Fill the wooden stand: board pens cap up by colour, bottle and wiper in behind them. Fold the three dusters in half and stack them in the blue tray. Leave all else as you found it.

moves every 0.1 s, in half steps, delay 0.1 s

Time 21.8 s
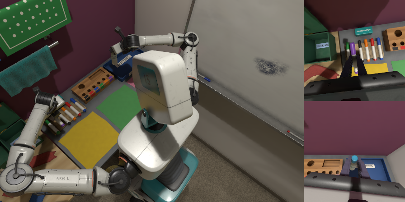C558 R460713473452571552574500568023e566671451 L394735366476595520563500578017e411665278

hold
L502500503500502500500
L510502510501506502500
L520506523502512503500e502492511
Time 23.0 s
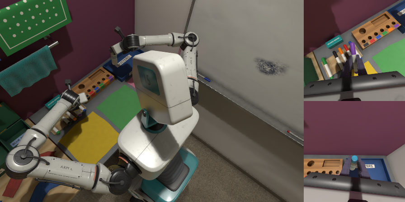C558 R460713473452571552574500568023e566671451 L416737388480589540590500544017e414658289

L586484563519542504500e530458533
L584480559521540503500e534454532
L580476554521536503500e540450531
L573474547520532501500e548446532
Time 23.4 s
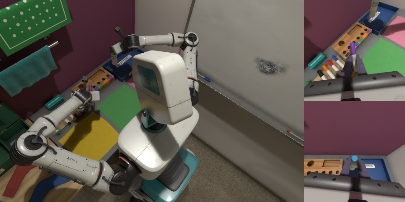C558 R460713473452571552574500568023e566671451 L438734403494581559599500511017e421649297

L564476541519528499500e560444532
L552476535518524498500e568444533
L546478529515520497500e573448533
L541474528516516499500e558460528
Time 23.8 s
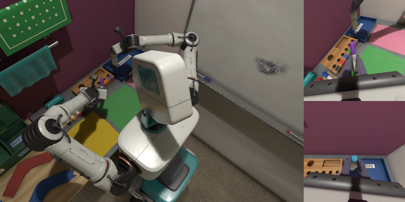C558 R460713473452571552574500568023e566671451 L450729411506573568600499492017e434636305

L536472529516514499500e527486515
L536472529518514498500e494506506
L536470529519514497500e477516501
L535468530521514495500
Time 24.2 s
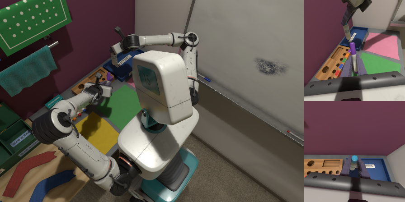C558 R460712473452571552574500568023e566671451 L459723418516562576598500479017e441632309

L533466531521512495500e463530499
L529464531522510493500e460536498
L521462531524506493500e460538498
L516464530526500492500e458544499
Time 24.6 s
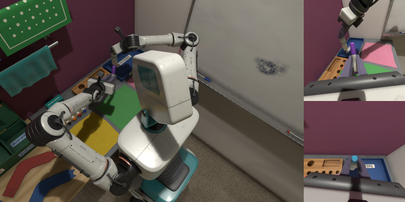C558 R460713473452571552574500568023e566671451 L466715425525548584596500471017e434638309

L505464528529494493500e458550502
L495468528532488493500e456558506
L482476524530480494500e455566509
L474486518525476495500e461570510
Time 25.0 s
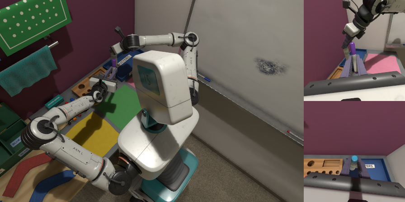C558 R460712473452571552574500568023e566671451 L467708431521528594598500478017e425649310

L469494511522476497500e466568511
L471500503521478498500e473566511
L471504500517478500500e479560512
L473508499514480500500e483556511
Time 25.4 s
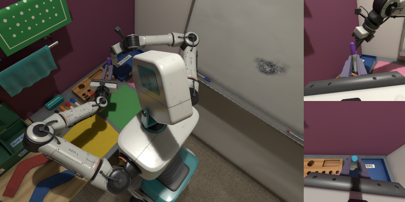C558 R460713473452571552574500568023e566671451 L460707433504512599600500496017e418663312

L478508496512482499500e488550511
L479508495510484500500e492542510
L482506495508486502500e498530511
L487506495507488500500e500524510
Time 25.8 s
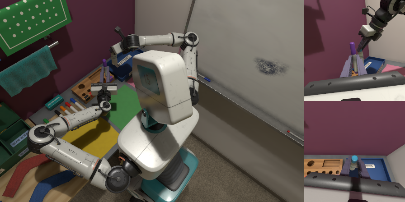C558 R460713473452571552574500568023e566671451 L455708432491503599600500509017e415674314

L489506495504492499500e499522506
L493504497503494501500e497516502
hold
L500500500
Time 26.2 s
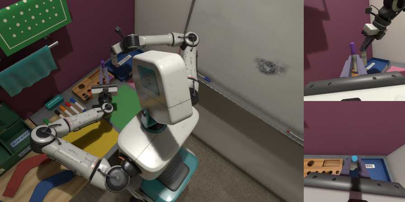C558 R460712473452571552574500568023e566671451 L453709431485500599599500515017e415679316

hold
hold
L499508513
L497518528
L497528546
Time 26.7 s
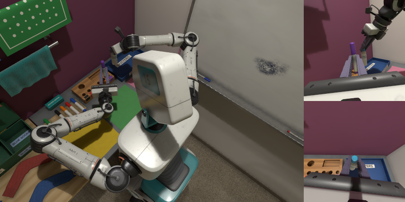C558 R460713473452571552574500568023e566671451 L452710433485500599599500515017e415680317

L498534557
L498538562
L497540560
L496538548
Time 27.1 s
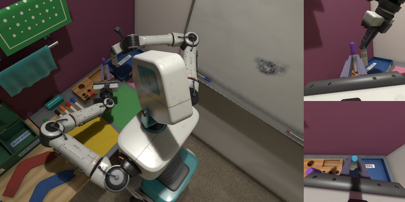C558 R460713473452571552574500568023e566671451 L452716443485500599599500515017e419686325

L497536536
L499536520e512520518
L500534507
L499526503
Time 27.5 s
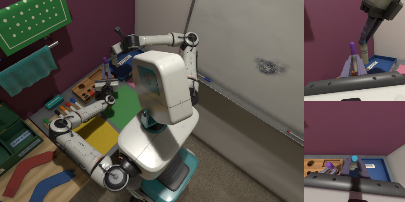C558 R460713473452571552574500568023e566671451 L451726453485500599599500515017e423693331

L500518500
L500512500
hold
hold
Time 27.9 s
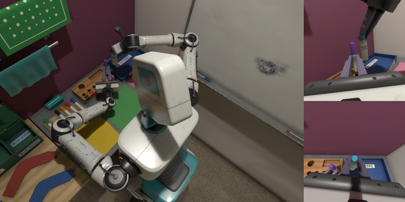C558 R460713473452571552574500568023e566672451 L451730453485500599599500515017e423696331

hold
L501502497
L501504494
L501508494
L501510497
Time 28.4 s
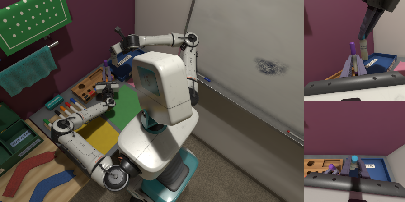C558 R460713473452571552574500568023e566672451 L451731453485500599599500515017e423696331

L500512500
L500512500
L500510500
L500510500
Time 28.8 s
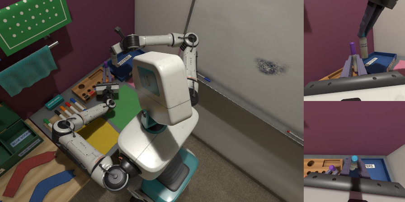C558 R460713473452571552574500568023e566672451 L451733452485500599599500515017e423698331

L500512500
L500512500
L500510500
L501510502
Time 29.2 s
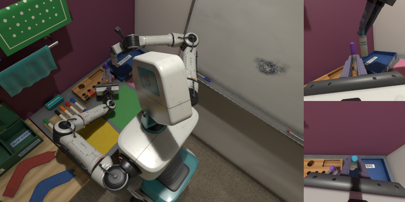C558 R460713473452571552574500568023e566672451 L451736452485500599599500515017e424700331

L500510500
L500510500
L500512500
L502512499
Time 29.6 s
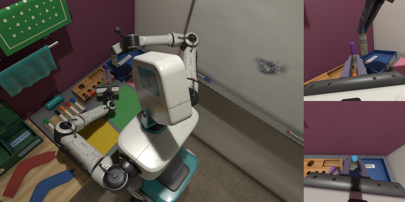C558 R460713473452571552574500568023e566672451 L451738453485500599599500515017e424702332

L500510500
L500510500
L500512500
L499512498
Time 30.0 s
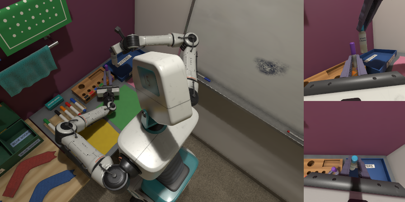C558 R460713473452571552574500568023e566672451 L452741453485500599599500515017e425704332

L500510500
L500508500
hold
hold
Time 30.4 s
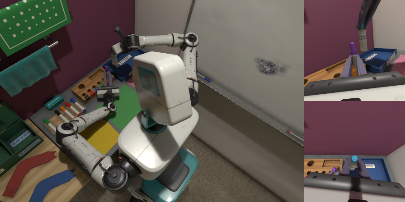C558 R460713473452571552574500568023e566672451 L451742453485500599599500515017e425705332

hold
L500502500500500500510
L500502500500500500509
hold
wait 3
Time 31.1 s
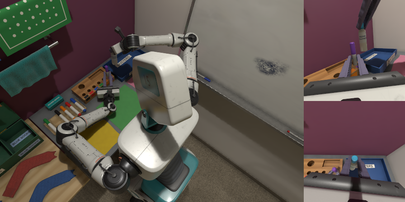C558 R460713473452571552574500568023e566672451 L451743452485500599599500515026e425706332

hold
hold
L499498498
L501498487
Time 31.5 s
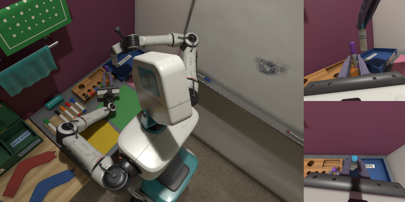C558 R460713473452571552574500568023e566672451 L451743453485500599599500515026e425706332

L503496472
L507482464e484480484
L510464464e480464482
L509446474
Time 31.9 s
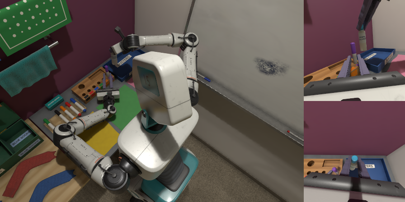C558 R460713473452571552574500568023e566671451 L452741447485500599599500515026e422703329

L508434487
L508434494
L507444496
L503458498
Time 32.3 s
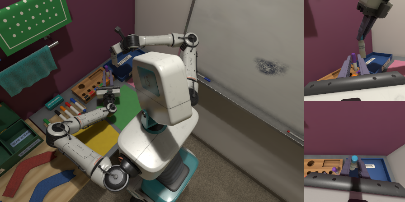C558 R460713473452571552574500568023e566672451 L454728443485500599599500515026e420694327

L503470498
L502484499
L500494500
hold
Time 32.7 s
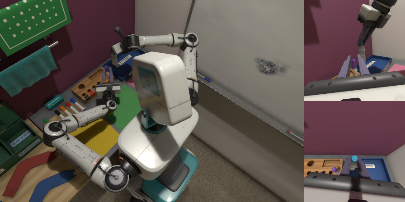C558 R460713473452571552574500568023e566672451 L455721443485500599599500515026e419690326

hold
hold
L503498501500504500500e499492498
L509496503501508497500e498488497
L515492504500510493500e497490495
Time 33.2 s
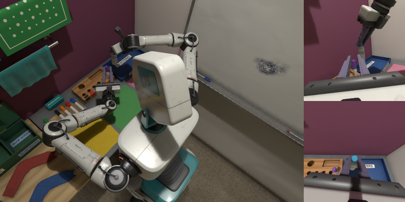C558 R460713473452571552574500568023e566671451 L455721443486500599599500514026e419689325

L522490507500514490500e497492492
L529486507501520487500e497486492
L534486504499526484500e494484487
L539484500496528483500e492484484
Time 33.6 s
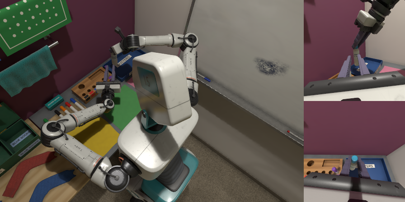C558 R460713473452571552574500568023e566672451 L461718444500500600600491500026e418687324

L541492496492530484500e490486482
L542496491486532483500e491480480
L540504485480532482500e493476478
L535514476474532484500e493480478
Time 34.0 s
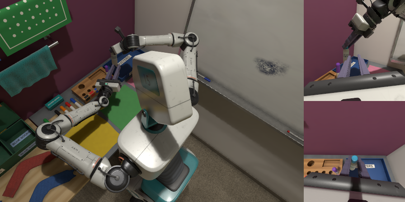C558 R460713473452571552574500568023e566671451 L470717443523507597595477479026e417683320

L525522469468528488500e491476472
L514532459462522490500e491478472
L499542452457518493500
L480548449452510496500e494476473
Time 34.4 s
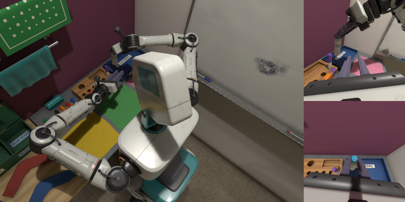C558 R460712473452571552574500568023e566672451 L474722435542528586587461470026e415678315

L461552442447502500500e495474472
L440554437443492505500e496472469
L424550433445484508500e497476471
L410544431447476511500e498478472
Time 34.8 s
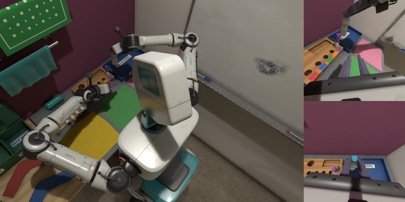C558 R460713473452571552574500568023e566672451 L464734422540560569588453489026e413672308

L397536427449468513500e499478474
L389524425454462517500e500478476
L387514426459458518500e501480477
L390504427464456517500e501482480
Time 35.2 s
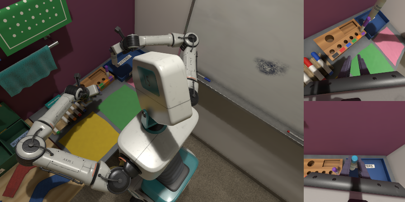C558 R460713473452571552574500568023e566672451 L440740406517585550590466527026e413668301

L396496428469456519500e502484482
L406488433474458518500e502488484
L418484440478460517500e503488491
L430482446484464516500e502488489
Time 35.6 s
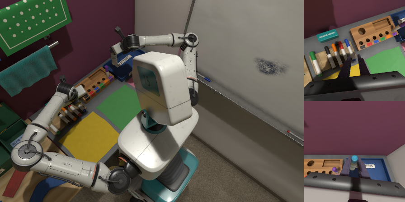C558 R460713473452571552574500568023e566672451 L418739391491594532578487561026e413665296

L445484455487472513500e502492492
L460486466491480511500e502494492
L473490477494486506500
L487494487497492502500
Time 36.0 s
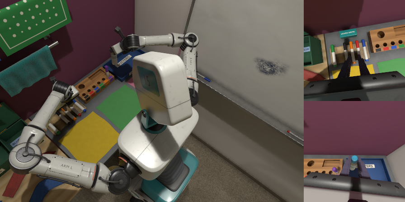C558 R460713473452571552574500568023e566672451 L407736382478595522566498575026e413663294

hold
hold
hold
hold
hold
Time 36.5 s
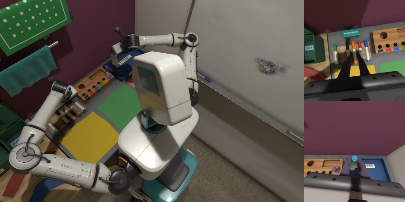C558 R460713473452571552574500568023e566672451 L405735381476595519563500577026e413663293

L503500501
hold
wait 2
L498510501499500498500
L495522503495500496500
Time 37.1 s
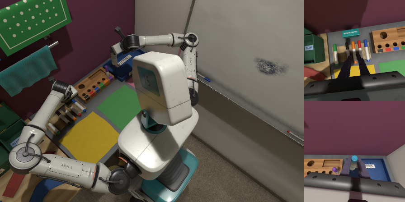C558 R460713473452571552574500568023e566672451 L406735381477595520563500577026e413663293

L492532506492500491500
L490538507492500488500
L488542508491500487500
L488542508489500488500
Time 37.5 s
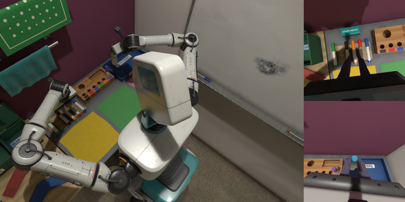C558 R460713473452571552574500568023e566672451 L404741382482597515563500577026e412667298

L490542510490500490500
L491540508490500490500
L490532507490500490500
L492526506493500490500
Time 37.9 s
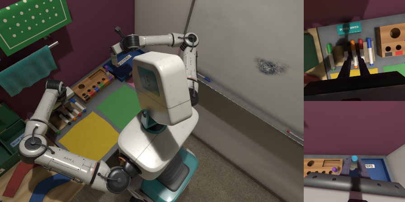C558 R460713473452571552574500568023e566672451 L402751384492599507563500577026e412673305

L495520503494500492500
L497516502496500493500
L497516502
L498516504499500498500
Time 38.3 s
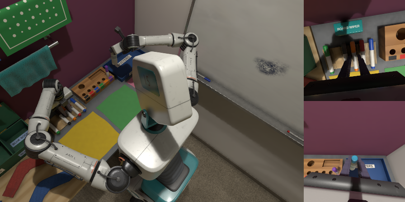C558 R460713473452571552574500568023e566672451 L400755385498600502563500577026e413677310

L498514501
L498510501
hold
hold
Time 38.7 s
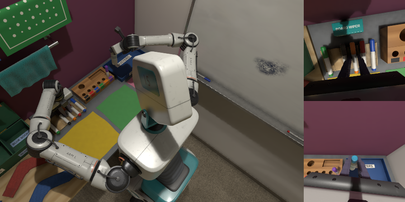C558 R460713473452571552574500568023e566672451 L400759385499600501563500577026e413679312

hold
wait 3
L499500498499500498500
hold
L500500500
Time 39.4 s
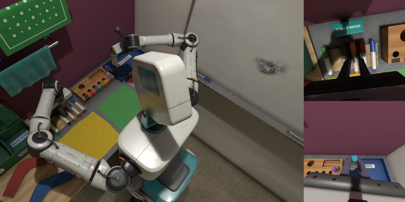C558 R460713473452571552574500568023e566672451 L400759385500600500563500577026e413679312

hold
L500500500500500500474
hold
hold
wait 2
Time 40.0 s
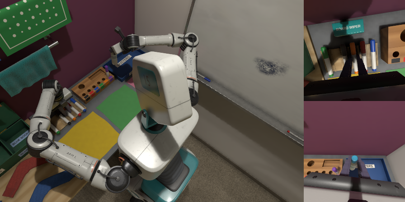C558 R460713473452571552574500568023e566672451 L400759385500600500563500577017e413679312

hold
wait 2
L502486499499500503500
L502472499501500504500
L505460497504500507500
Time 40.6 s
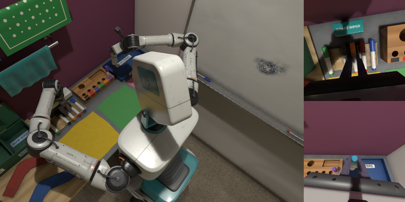C558 R460713473452571552574500568023e566672451 L400757385499600500563501577017e413679312

L510456493510500510500
L512454492512500514500
L515454490512500514500
L515454490512500514500
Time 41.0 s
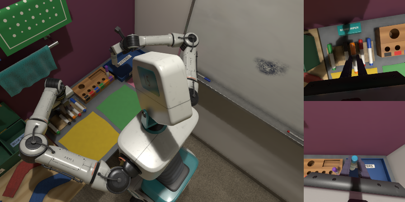C558 R460713473452571552574500568023e566672451 L402747384490599508563501577017e412672305

L513456491512500514500e504462463
L512462492511500512500e506468469
L509468492508500512500
L508476494506500508500
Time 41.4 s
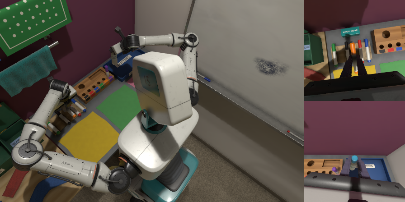C558 R460713473452571552574500568023e566672451 L405738382479596516563500577017e413665297

L505482497504500507500
hold
L500498500
L500500500
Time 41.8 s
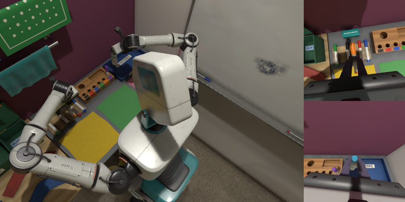C558 R460713473452571552574500568023e566672451 L406735381475595519563501577017e413662294

hold
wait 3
L505502504501502502500
L515504512504508502500
L525506519504514502500e504492507
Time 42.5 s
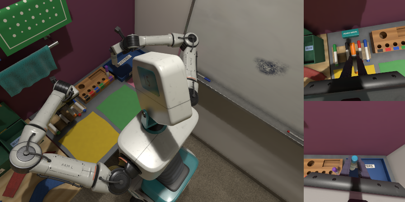C558 R460713473452571552574500568023e566672451 L407735382475595520564501577017e413662294

L537508526505520504500e508486516
L546508532506526506500e510484518
L554508536507530507500e512482518
L564506541510534508500e516478520
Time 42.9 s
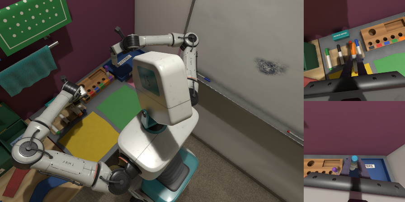C558 R460713473452571552574500568023e566671451 L415737388476593528576501565017e415660297

L572504543512538507500e520474523
L576498545513540505500e525468522
L579494545515540504500e529462521
L581490544516540506500e533458521
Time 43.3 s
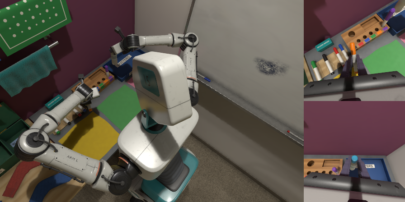C558 R460713473452571552574500568023e566672451 L431737398481589542592501540017e420654302

L580484540518540505500e540456519
L576480538518538502500e546452515
L572476536518534502500e551450514
L565474531517532500500e558450514
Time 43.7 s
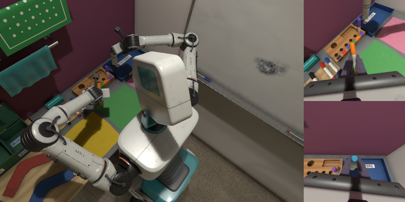C558 R460713473452571552574500568023e566672451 L449734406493581558599500512017e429643306

L555474528516528499500e569446513
L548476521514522500500e579448517
L540480516513518498500e591450520
L533478516513518498500e576464516
